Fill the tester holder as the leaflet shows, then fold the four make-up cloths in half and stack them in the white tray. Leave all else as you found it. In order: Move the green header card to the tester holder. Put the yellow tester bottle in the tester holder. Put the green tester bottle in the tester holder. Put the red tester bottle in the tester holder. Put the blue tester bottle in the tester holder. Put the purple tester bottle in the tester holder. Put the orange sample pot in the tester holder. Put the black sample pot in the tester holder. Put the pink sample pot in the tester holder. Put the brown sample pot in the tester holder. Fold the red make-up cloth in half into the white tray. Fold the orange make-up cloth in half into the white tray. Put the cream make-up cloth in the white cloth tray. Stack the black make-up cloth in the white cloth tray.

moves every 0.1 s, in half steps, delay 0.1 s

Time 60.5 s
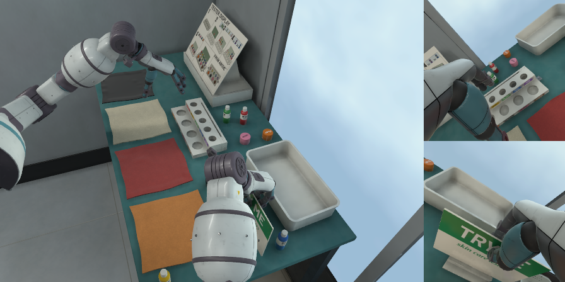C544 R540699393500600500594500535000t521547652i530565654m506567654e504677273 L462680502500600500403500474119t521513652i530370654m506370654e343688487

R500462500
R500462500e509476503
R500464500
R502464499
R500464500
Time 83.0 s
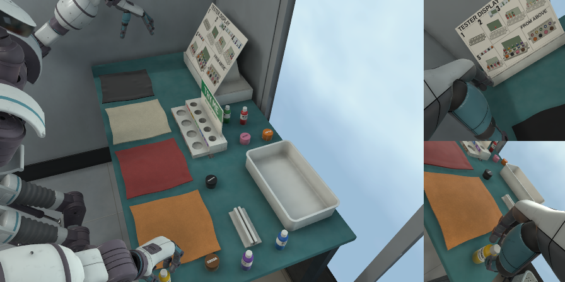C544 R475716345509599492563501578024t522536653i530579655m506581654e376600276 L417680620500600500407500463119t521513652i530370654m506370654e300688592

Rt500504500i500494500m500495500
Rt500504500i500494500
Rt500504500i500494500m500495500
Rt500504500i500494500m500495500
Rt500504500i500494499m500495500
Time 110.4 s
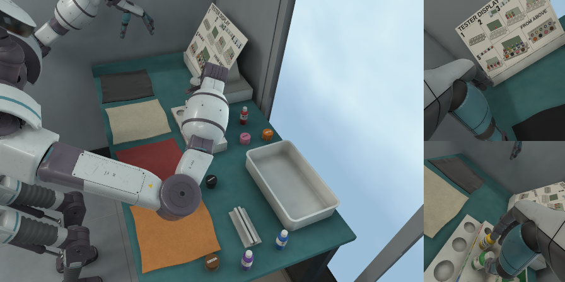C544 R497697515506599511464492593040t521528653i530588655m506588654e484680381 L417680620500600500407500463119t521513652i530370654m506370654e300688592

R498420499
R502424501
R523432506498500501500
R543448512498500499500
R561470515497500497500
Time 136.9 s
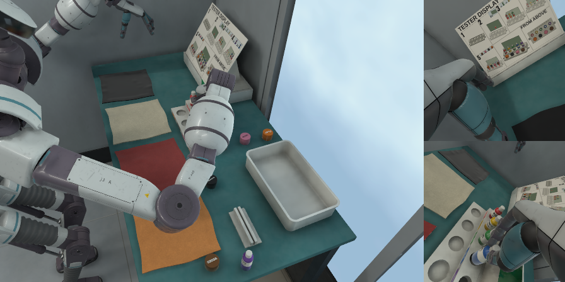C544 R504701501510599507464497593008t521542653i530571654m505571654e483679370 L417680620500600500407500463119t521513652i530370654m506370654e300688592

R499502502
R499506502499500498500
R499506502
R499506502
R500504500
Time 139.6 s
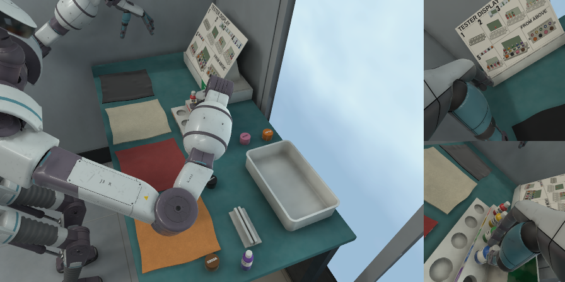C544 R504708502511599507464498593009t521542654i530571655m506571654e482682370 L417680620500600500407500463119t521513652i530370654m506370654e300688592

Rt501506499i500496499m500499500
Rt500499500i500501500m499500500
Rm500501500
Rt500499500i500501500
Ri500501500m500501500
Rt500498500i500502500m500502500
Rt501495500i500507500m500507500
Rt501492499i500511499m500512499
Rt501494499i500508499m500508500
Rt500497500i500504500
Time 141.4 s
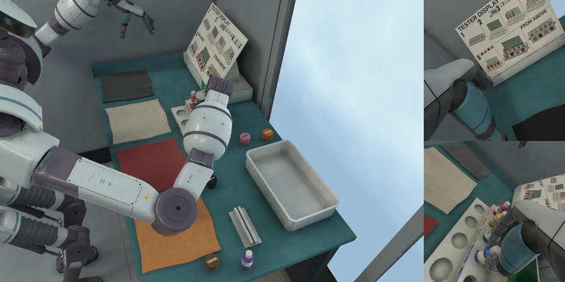C544 R504706501511599507464498593031t521532653i530584655m505584654e483681370 L417680620500600500407500463119t521513652i530370654m506370654e300688592

R494434485
R502440458498502501500
R514456429498504501500
R526476411498506501500e488478424
R528488406498506501500
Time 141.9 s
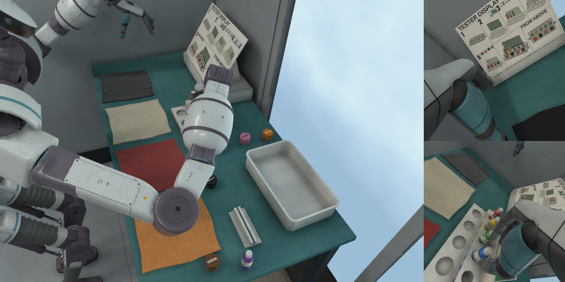C544 R505693491512599506465498594040t521528653i530588655m505589654e482675360 L417680620500600499407500463119t521513652i530370654m506370654e300688592

R530494404498506501500
R528496404
R526496405498504501500
R526498405498506501500
R526498405498508501500e470480426
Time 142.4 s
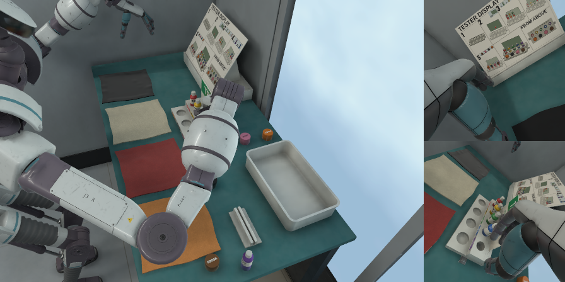C544 R512691466512599505470499595040t521528653i530588655m505589654e476672340 L417680620500600500407500463119t521513652i530370654m506370654e300688592

R526500405498508501500e468478426
R523500403498514501500e464476427
R522500404498518501500
R521498402498520501500
R521502402499518502500
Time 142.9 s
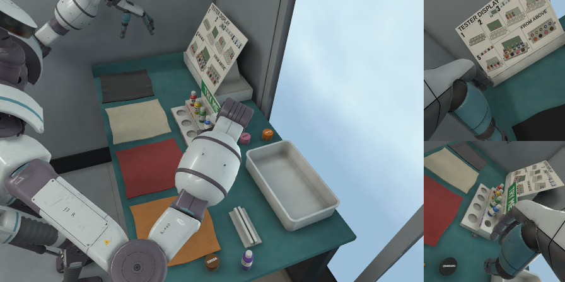C544 R518691442513599502481500598040t521528653i530588655m505589654e465667320 L417680620500600500407500463119t521513652i530370654m506370654e300688592

R523502403500516500500
R522502404500514500500
R522502404500514500500e450464438
R521502402498514501500
R521502402498514501500
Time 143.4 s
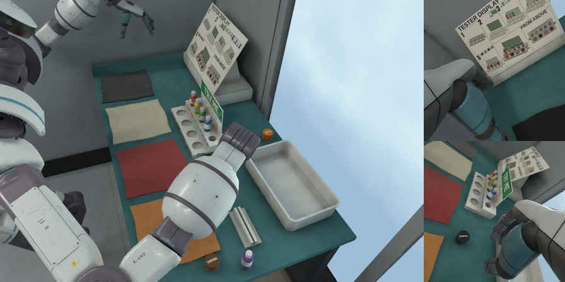C544 R524692417512599501495500600040t521528653i530588655m505589654e452659304 L417680620500600500407500463119t521513652i530370654m506370654e300689592

R522502404500514500500
R522500404500514500500
R521500402500514500500
R521502402498514501500
R522502404498514501500
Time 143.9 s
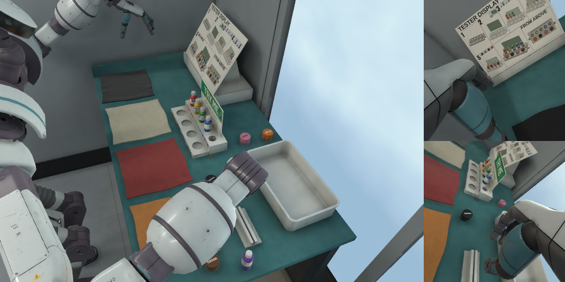C544 R529692391512599500507500600040t521528653i530588655m505589654e440650292 L417680620500600500407500463119t521513652i530370654m506370654e300689592

R522502404500514500500
R522502404500514500500
R520508406500516500500
R518516413498516501500
R516536435498510499500
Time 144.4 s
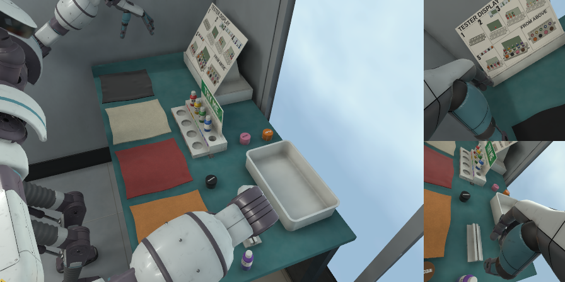C544 R535693367512599498520500598040t521528653i530588655m505589654e430641285 L417680620500600500407500463119t521513652i530370654m506370654e300688592

R509554460
R505558482
R502544493
R500524500
hold
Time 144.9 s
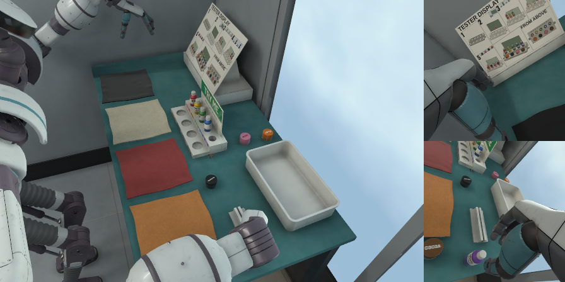C544 R537704359512599497523500597040t521528653i530588655m505589654e429641284 L417680620500600500407500463119t521513652i530370654m506370654e300688592

hold
hold
R500504500t500503500i500498500m501499500
R500508500t500506500i500494500m501495500
R498514501
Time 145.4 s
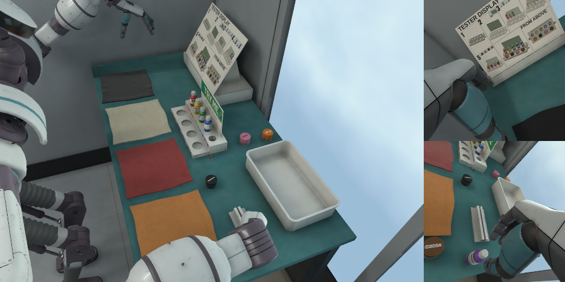C544 R537706359512599497523500597036t522530653i530586655m506587654e429641284 L417680620500600500407500463119t521513652i530370654m506370654e300688592

R498516501m500496500
R498520501t500502499i500498499m499500500
R499522502502502499500t500507499i500495499m500499500
R499524502t500499500i500499500m500501500
R498522501t500503500i500497500m500498500
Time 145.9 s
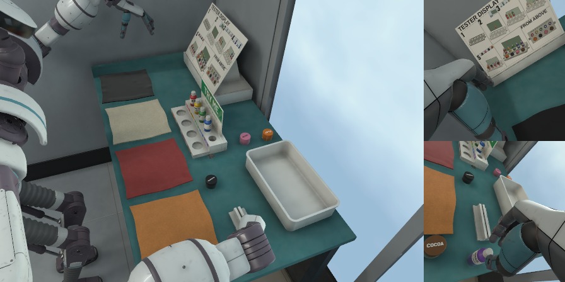C544 R536711360512599497524500597024t522537653i530579654m506584654e428641284 L417680620500600500407500463119t521513652i530370654m506370654e300688592

R500520500t500497501i500503501
R500518500
R500516500
R500512500
Rt500499500
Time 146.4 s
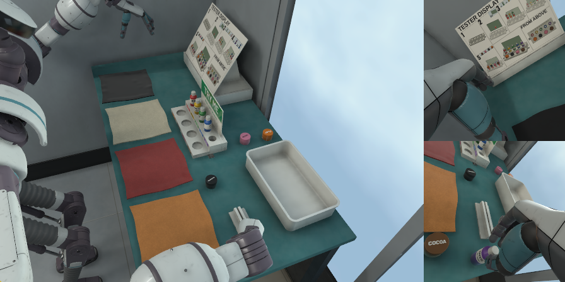C544 R536715360512599497524500597027t522535653i530582655m506582654e429643285 L417680620500600500407500463119t521513652i530370654m506370654e300688592

hold
hold
Rt500505500i500495500m500497501
Rt500506500i500494500m500496501
Ri500493500m500495500
Rt500505500i500493500m500494500
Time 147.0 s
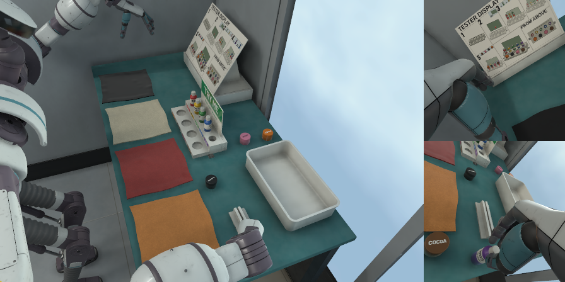C544 R536715360512599497524500597018t522539653i530577655m506578655e429643285 L417680620500600500407500463119t521513652i530370654m506370654e300688592

Rt500505500i500493500m500494500
Rt500505500i500493500m500494500
Rt500500499i500498499m500494499
Rm500494499
Rt500504499i499495499m500499500
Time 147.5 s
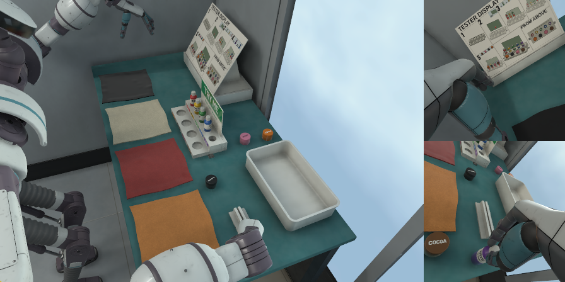C544 R536715360512599497524500597011t521539653i530572655m506570655e429643285 L417680620500600500407500463119t521513652i530370654m506370654e300688592

Rt501511498i499492498m500500499
Rt501515497i499490498m500499499
Rm500497498
Ri500490497
hold
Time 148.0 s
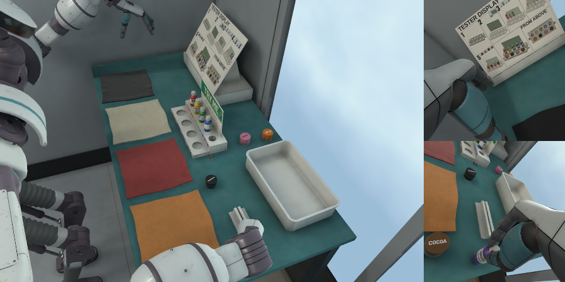C544 R536715360512599497524500597009t521542654i530570656m505571655e429643285 L417680620500600500407500463119t521513652i530370654m506370654e300688592

hold
hold
hold
hold
R500488500
R502472499
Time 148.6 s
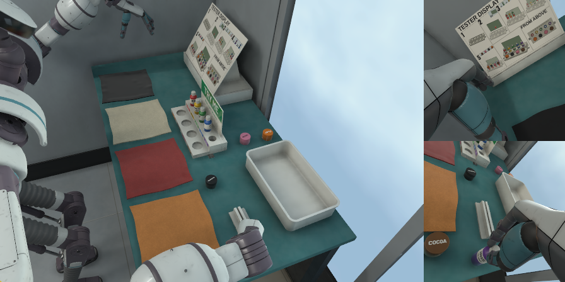C544 R536715360512599497524500597008t520542654i530570656m505571654e429642285 L417680620500600500407500463119t521513652i530370654m506370654e300688592

R502450499
R501434502
R498422507t503514496i499490496
R494420516t503515496i499489496m501496499
R492430538501498502500t503517495i499488495m501496498
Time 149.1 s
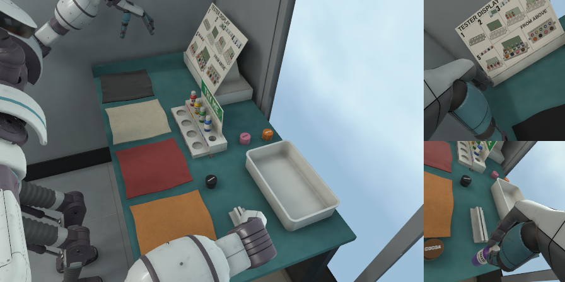C544 R536700361512599497524500597008t520542654i530570656m505571654e428639284 L417680620500600500407500463119t521513652i530370654m506370654e300688592

R490448559501496502500i499488496
R489472574500486500500e532524518
R486488579500476500500
R485496584502474501500
R483502584502478501500
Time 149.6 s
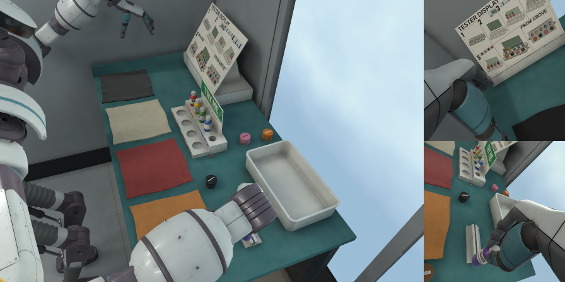C544 R533691377512599499512500599008t520542654i530570656m506571654e436646289 L417680620500600500407500463119t521513652i530370654m506370654e300688592

R483502584502482499500
R482502587500482500500
R482502587501482502500
R484502586502482501500t504517495
R483504584502484501500
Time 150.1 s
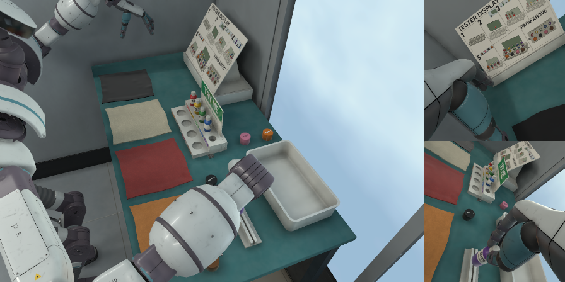C544 R528691399512599502496499600008t520542654i530570656m506571654e447656298 L417680620500600500407500463119t521513652i530370654m506370654e300688592

R483502584502484499500
R483502584502482499500e546528549
R484502586502482499500e547524553
R484502586502480499500
R482502587500478500500
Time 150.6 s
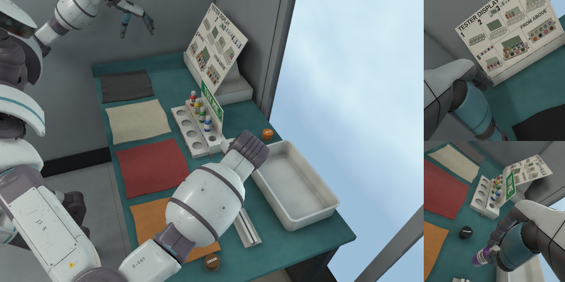C544 R523692423511599505478497598008t520542654i530570656m506571654e459664311 L417680620500600500407500463119t521513652i530370654m506370654e300688592

R483502584502476501500
R483502584502478501500
R481502585502484499500
R480500587e536512558
R479502585t505517495
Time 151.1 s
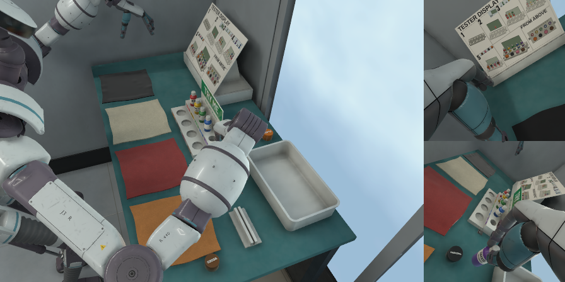C544 R519693443510599508463496593008t520542654i530570656m506571654e470671328 L417680620500600500407500463119t521513652i530370654m506370654e300688592

R479502585
R479504585
R479502585
R479500585e526508561
R477502584e526504561
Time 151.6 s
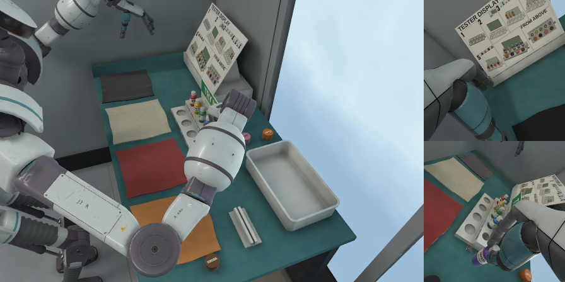C544 R514693465510599508463496593008t521542654i530570656m506571654e477674344 L417680620500600500407500463119t521513652i530370654m506370654e300688592

R479502583
R480506581
R485516569
R491530553
R496536528
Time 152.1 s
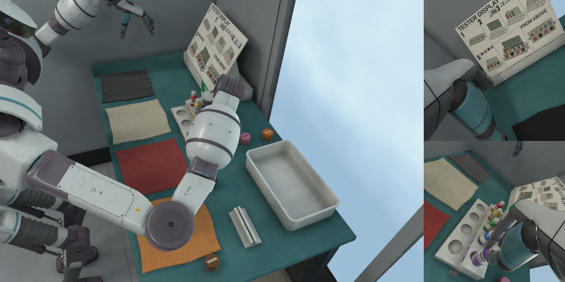C544 R509696485510599507463497593008t521542654i530570656m506571654e481677358 L417680620500600500407500463119t521513652i530370654m506370654e300688592

R501534510
R502520501
hold
R500500500
hold
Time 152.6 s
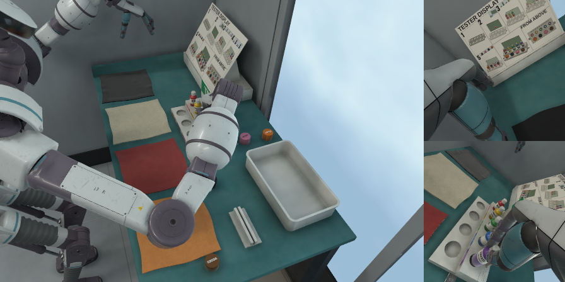C544 R509701487510599508463496593008t521542654i530570656m506571654e481679359 L417680620500600500407500463119t521513652i530370654m506370654e300688592

hold
hold
R500500500501500502500
R502502501500500506500
R504504501500500506500
R502504501501500504500
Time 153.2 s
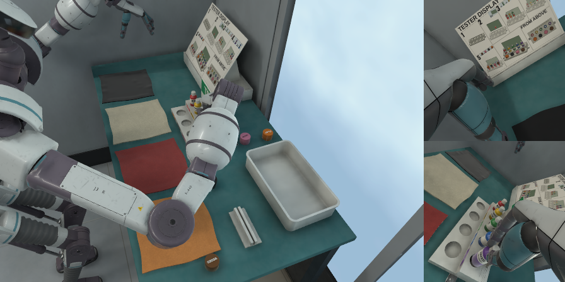C544 R510702488507599508463495593008t521542654i530570656m506571654e481680360 L417680620500600500407500463119t521513652i530370654m506370654e300688592

R500504500
R499504498
R499504498
R500504500
R500506500
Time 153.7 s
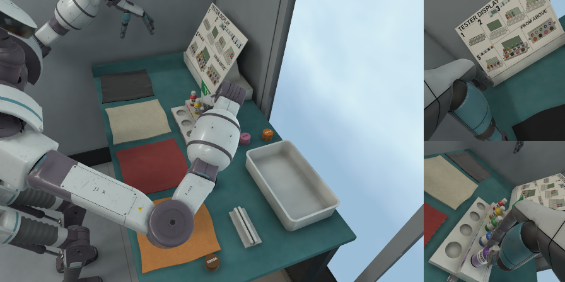C544 R510703487507599509464494593008t521542654i530570656m506571654e480680360 L417680620500600500407500463119t521513652i530370654m506370654e300688592

R500508500
R500508500t505517495i499487495m500497499
R500508500
R500508500
R500510500
